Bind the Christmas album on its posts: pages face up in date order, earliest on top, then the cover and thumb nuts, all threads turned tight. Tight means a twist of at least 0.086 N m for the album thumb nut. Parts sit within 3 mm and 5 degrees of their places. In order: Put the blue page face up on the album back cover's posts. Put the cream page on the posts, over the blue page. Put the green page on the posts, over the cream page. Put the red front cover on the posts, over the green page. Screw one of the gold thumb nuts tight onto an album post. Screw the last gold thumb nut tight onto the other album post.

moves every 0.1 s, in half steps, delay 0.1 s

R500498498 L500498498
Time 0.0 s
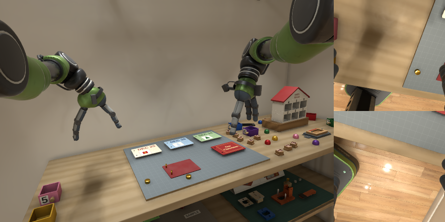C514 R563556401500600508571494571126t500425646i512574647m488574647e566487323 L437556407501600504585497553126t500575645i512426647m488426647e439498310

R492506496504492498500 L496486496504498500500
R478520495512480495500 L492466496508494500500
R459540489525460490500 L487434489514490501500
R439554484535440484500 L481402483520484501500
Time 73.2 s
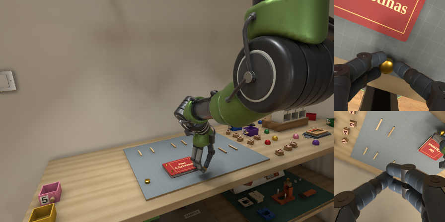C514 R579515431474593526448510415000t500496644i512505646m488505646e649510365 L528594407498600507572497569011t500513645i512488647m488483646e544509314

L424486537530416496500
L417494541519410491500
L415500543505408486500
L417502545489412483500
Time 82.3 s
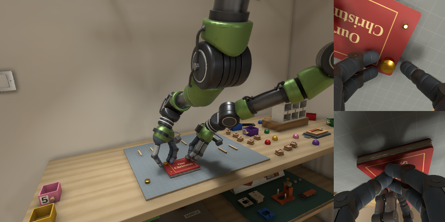C514 R519597426440579484520495402000t500495644i512503644m488504646e620507381 L494597419500600501437501422027t500523646i512478647m488478646e528504359

L504498498498362498500
L504496498498362498500
Rt500501500 L504496498498362500500
L504498498500362500500
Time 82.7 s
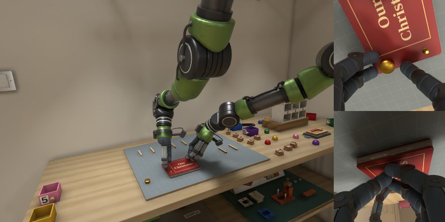C514 R519597426440579484520495402000t500495644i512503644m488504646e620507381 L495597419500600501513501401027t500523646i512478647m488478646e522499367

L504498498500362500500
L504498500500362498500
L504498500500362498500
L502498500500362498500
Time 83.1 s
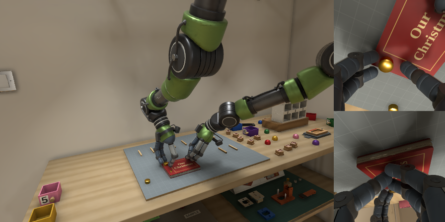C514 R519597426440579484520495402000t500495644i512503644m488504646e620507381 L495597419499600500580501440027t500523646i512478647m488478646e519501362

L502498500500362498500
L502498502502362498500
L504498502502362498500
L502498502502362500500
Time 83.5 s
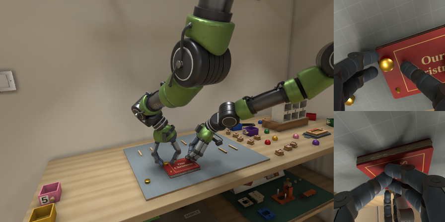C514 R519597426440579484520495402000t500495644i512503644m488504646e620507381 L495597420499600500599501517027t500523646i512478647m488478646e523506350

L502498502502362500500
L500498502502362500500
L500498502502364500500
L500498502502368500500
